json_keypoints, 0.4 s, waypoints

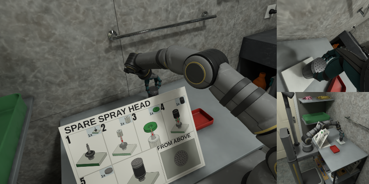R 632 42 129, 0 0 -100, 33 -94 0, 47, tips 13 12 105, 18 71 106, 3 72 105. Base. Camera 9 337 575, 79 -28 -55, -39 -91 -10
{"arm": {"points": [632.6, 41.2, 248.8, 621.3, 73.4, 128.9, 643.2, 10.0, 128.6], "thumb": [12.9, 11.7, 104.7], "index": [18.3, 71.2, 105.6], "middle": [2.8, 71.6, 105.0]}, "base": [0.0, 0.0, 0.000]}

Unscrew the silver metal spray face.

{"arm": {"points": [632.4, 40.7, 250.2, 613.4, 57.6, 130.2, 651.0, 23.6, 130.2], "thumb": [15.3, 43.3, 95.7], "index": [16.9, 46.5, 101.5], "middle": [3.3, 57.4, 103.1]}, "base": [-0.1, 0.0, 0.000]}
